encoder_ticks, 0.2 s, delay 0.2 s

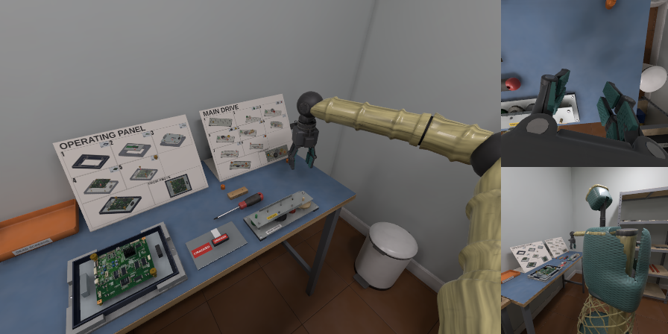R joints 105 64 76 95 97 88 41, 757 -460 108, 0 1 -100, -19 -98 -1, 61. Torso joints 592. Base. Head -20 35. Camera 133 -30 607, 77 -27 -58, -33 -94 0
3241,2775,2910,3132,3146,3053,2519,61,592,0,0,2048,1826,2452

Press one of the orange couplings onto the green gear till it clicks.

3229,2727,2910,3042,3153,3042,2089,61,592,0,0,2048,1826,2452
